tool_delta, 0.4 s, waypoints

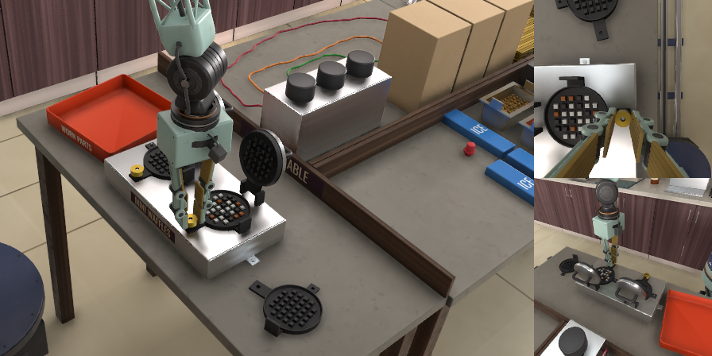R -50 1004 1091, 0 100 0, -85 0 -53, 26. Base. Camera 1045, 7 63 77, 99 -10 0

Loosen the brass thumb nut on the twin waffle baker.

R501499500500500425474 B500500500
